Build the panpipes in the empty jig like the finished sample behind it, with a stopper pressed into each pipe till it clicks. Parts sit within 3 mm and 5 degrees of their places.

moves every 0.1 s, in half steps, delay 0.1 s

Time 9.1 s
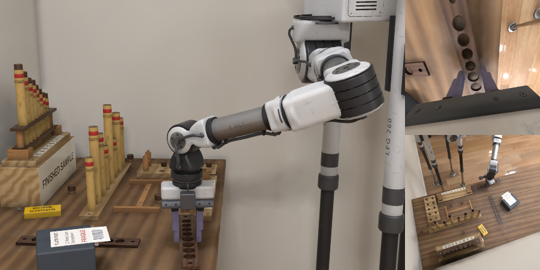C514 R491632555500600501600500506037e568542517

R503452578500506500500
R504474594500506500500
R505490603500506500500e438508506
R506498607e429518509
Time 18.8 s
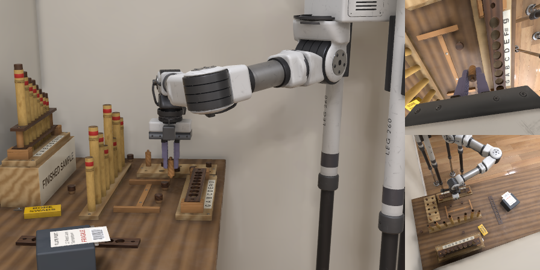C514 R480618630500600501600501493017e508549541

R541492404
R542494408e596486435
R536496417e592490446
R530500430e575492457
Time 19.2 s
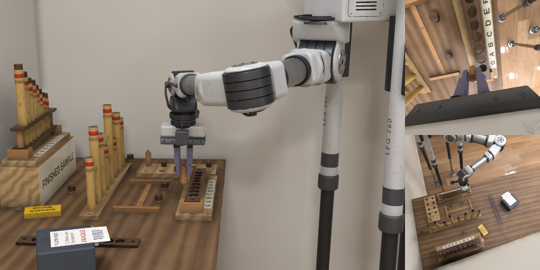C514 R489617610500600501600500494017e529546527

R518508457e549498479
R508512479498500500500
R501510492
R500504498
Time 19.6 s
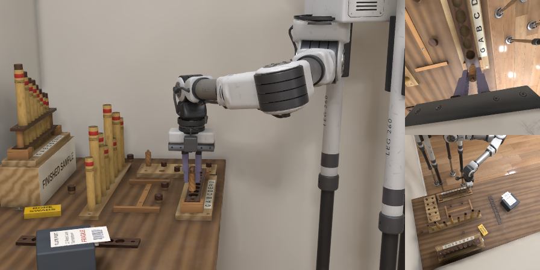C514 R493618602500600501600500493017e536546524

hold
hold
hold
R500508502
R499514504
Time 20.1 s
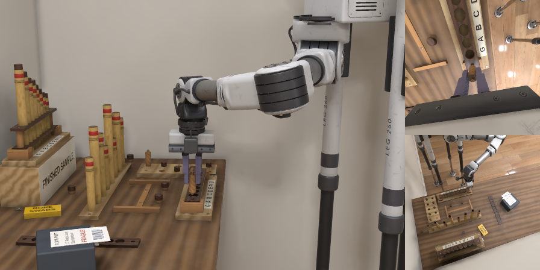C514 R493619602500600500600500493017e535546524

R500516502
R500514500
R500512500
R500512500
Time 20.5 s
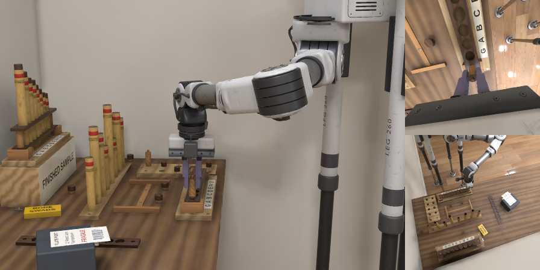C514 R493622602500600501600500493017e535548524

R500512500
R500510500
hold
hold
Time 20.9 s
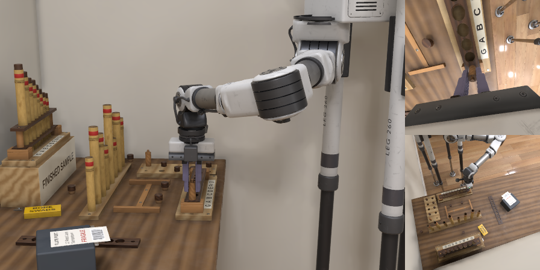C514 R493624602500600501600500493017e535548524

R500504500500500500514
hold
hold
hold
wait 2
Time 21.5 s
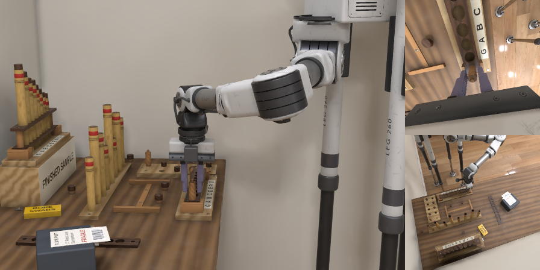C514 R493624602500600501600500493031e535549524

R500492500
R500478500
R500462500
R502452500500500500503
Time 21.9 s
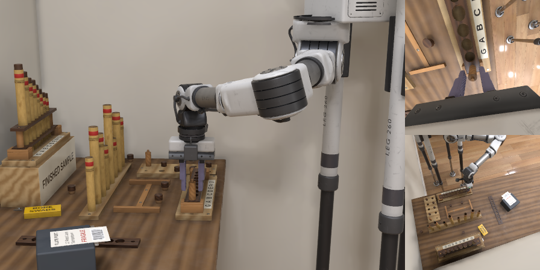C514 R493621603500600501600500493031e535546524

R498454512
R488468532
R477482557
R468492583e404514555
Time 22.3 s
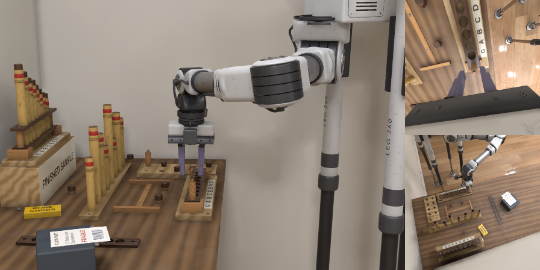C514 R491613607500600500600500493034e527543527

R462498601
R459504606
R459504606
R461504607
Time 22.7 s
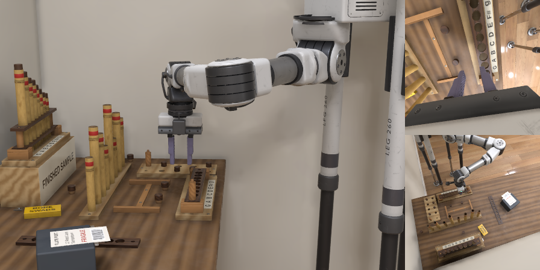C514 R483613628500600500600500493034e504546545

R461504607
R462504605502500500500
R462504605e442512599
R460504604e450514600
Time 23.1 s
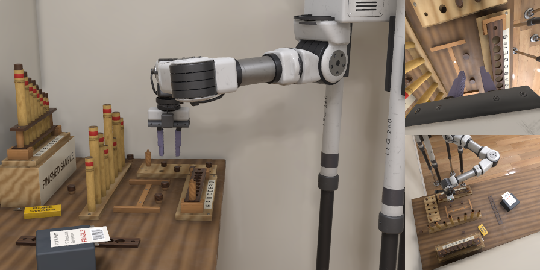C514 R474614651500600500600500494034e489547566

R459506606e459514600
R459504606
R460504604
R460506604
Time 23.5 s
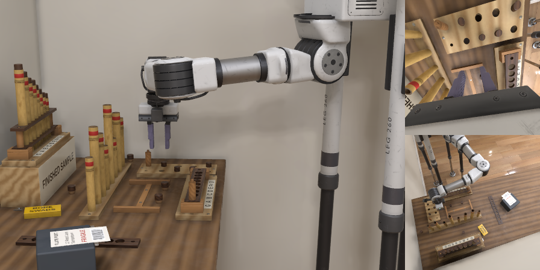C514 R465615674501600500600499494034e481549589

R463508599
R467510587
R473512564
R483516535
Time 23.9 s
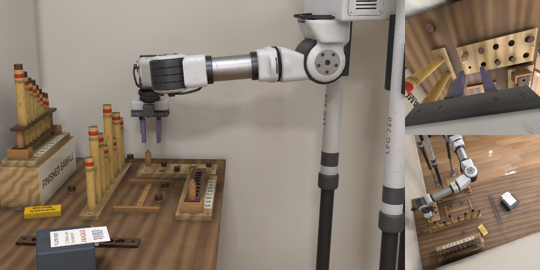C514 R458617695501600500600499494034e479550609

R491514515
hold
hold
hold
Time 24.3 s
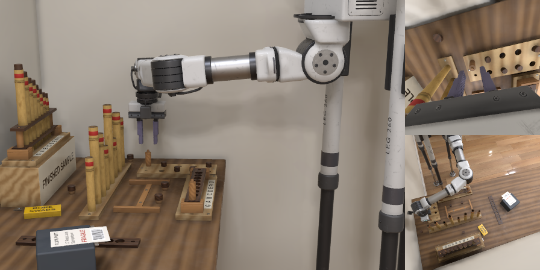C514 R456619698500600500600500493034e479551611

hold
hold
R498500498
hold
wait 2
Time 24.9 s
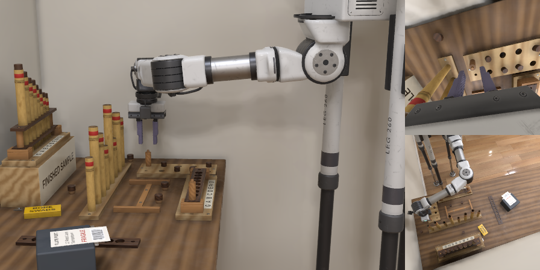C514 R456619698500600500600500493034e479551611

R500512500
R500528500
R500542500
R500548500
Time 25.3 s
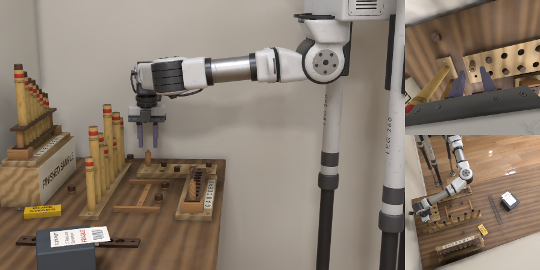C514 R456624698500600500600500494034e479554611

R500544500
R500534500
R500516500
R500504500
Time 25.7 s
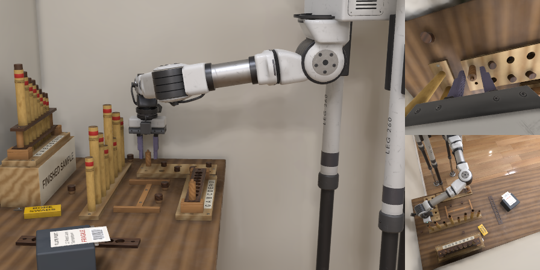C514 R456631698500600500600500493034e480557612

hold
R500500500500500500480
hold
hold
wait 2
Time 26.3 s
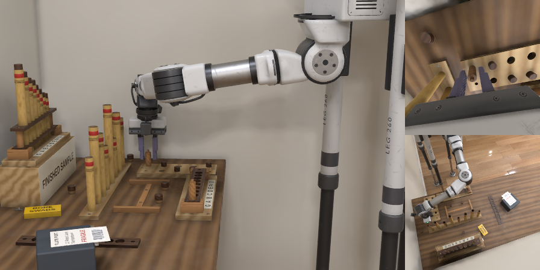C514 R456631698500600500600500493017e480557612

hold
hold
R500500500500500500497
R500500500500500500497
R500500500500500500497
R500500500500500500497
R500500500500500500497
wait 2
R500486500
R503472496
R515466487
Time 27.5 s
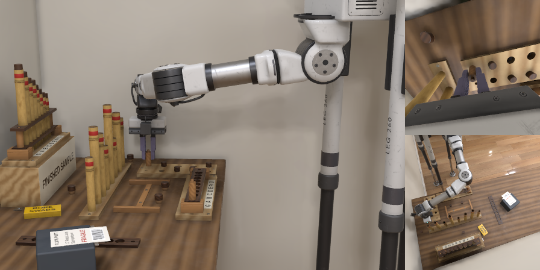C514 R456629698500600500600500493017e480556611

R532466471
R556472452
R575476437e503492421
R585480429e507498420
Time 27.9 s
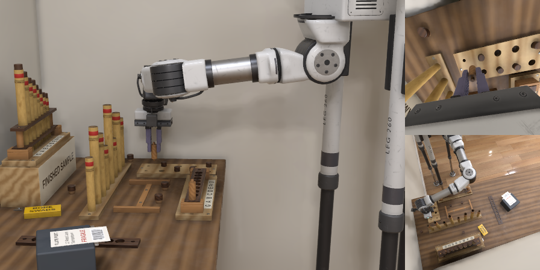C514 R465623690500600501600501493017e480553599

R585480427
R585480427
R585484429
R580488434
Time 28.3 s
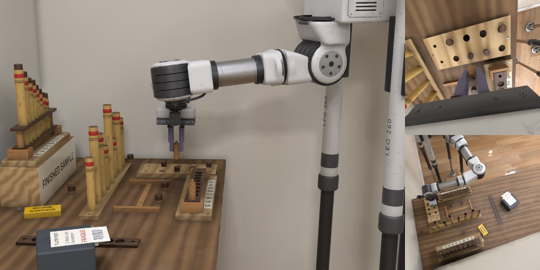C514 R484618674499600501600501493017e483551582

R568494444
R544504464
R522512482
R509512494
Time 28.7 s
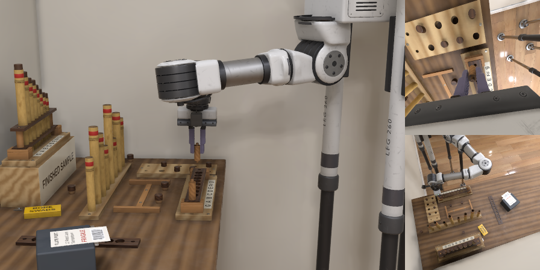C514 R496618664500600501600500493017e485550574

R502506500
hold
hold
hold
R498508500
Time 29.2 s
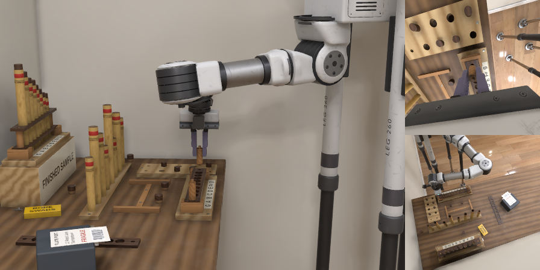C514 R497619664500600501600500493017e485551574

R498514500
R500516500
R500514500
R500510500
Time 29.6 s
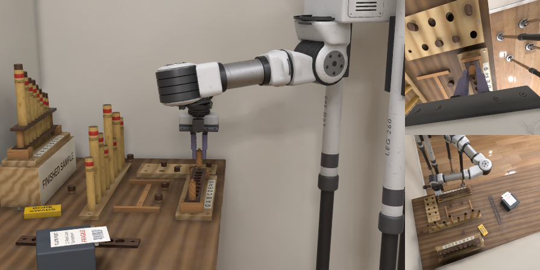C514 R496622664500600501600500493017e485552574

R500510500
R500510500
R500510500
hold
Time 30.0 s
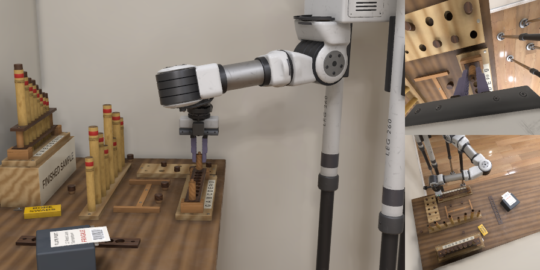C514 R496624664500600501600500494017e485553575

hold
R500504500500500500514
hold
hold
hold
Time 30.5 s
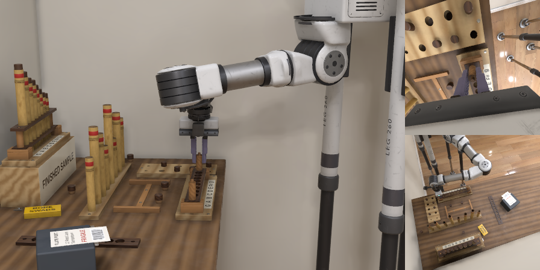C514 R496624664500600501600500493025e485553575

hold
hold
R502490500
R502478500
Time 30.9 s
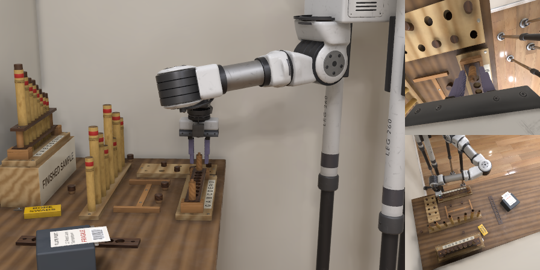C514 R496624664500600501600500493031e485553575

R500464500500500500523e500488500
R500452500
R494456491500502500500
R483472474500504500500
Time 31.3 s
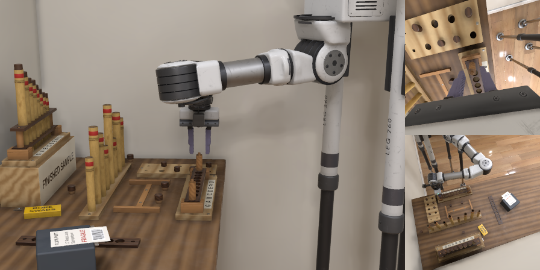C514 R496615663500600501600500493049e486549573

R469488451500514500500
R452498430500528500500
R445506414498540500500
R440512409498548500500
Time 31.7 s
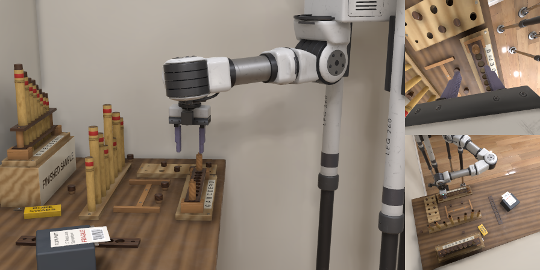C514 R487614649500600501597500474054e493546559

R438514407500550500500
R438516407500546500500e554498431
R438516407500540502500e552500441
R438514407498538502500e546496452
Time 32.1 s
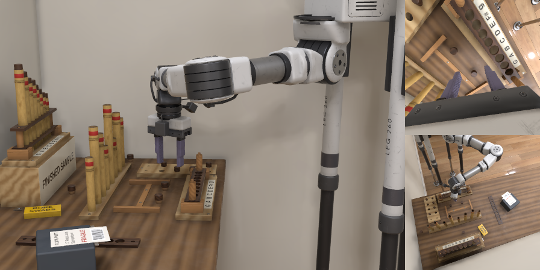C514 R474617629500600501582500443054e504545545

R438514407498540500500e543494457
R440514407500540500500e539496465
R438514407500540502500e534498472
R438514407498538502500e529502477
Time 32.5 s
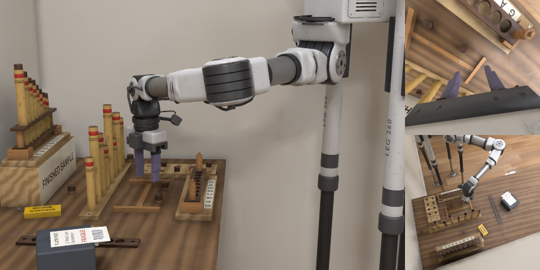C514 R461620608500600501562501422054e513545537

R438514407498538500500
R440516407500540500500
R440516407500540500500
R438514407500540502500
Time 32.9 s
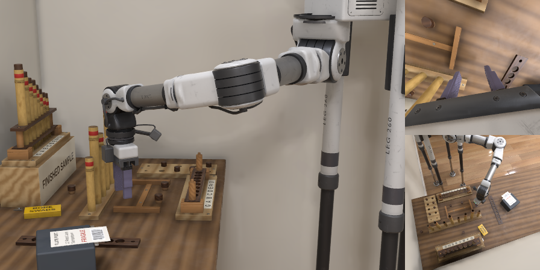C514 R447624588501600501537500407054e517546534

R438514409500546502500
R440514409498558502500
R443516414498552502500
R450518423500530500500
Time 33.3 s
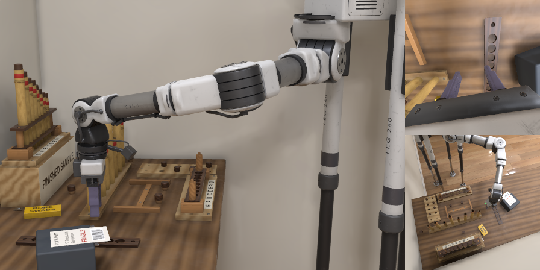C514 R434627568500600501501501400054e516548535

R462520444500514500500
R477520469498508502500
R490514488
R496508497
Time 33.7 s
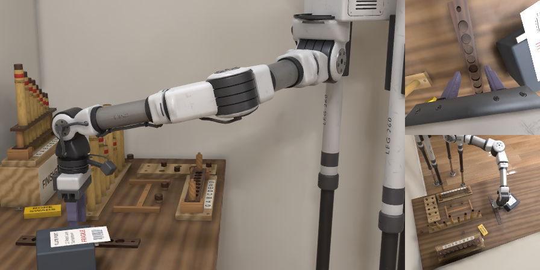C514 R429631560500600500494500400054e513550537

R500504500500500500500
hold
hold
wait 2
R500508502
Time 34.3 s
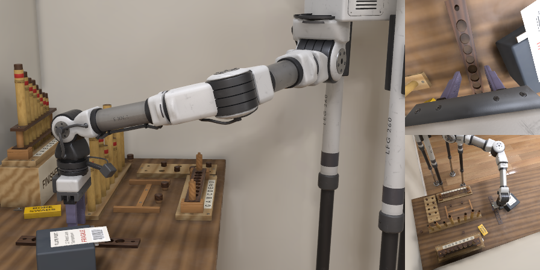C514 R429631560500600500494500400054e513551537

R500520502
R502530502
R502534500
R500530500
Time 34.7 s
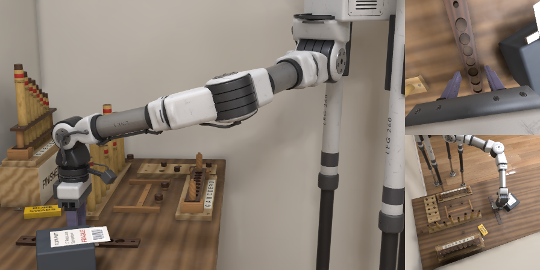C514 R429637560501600500494500400054e513553538

R500524502
hold
hold
R500500500500500500478
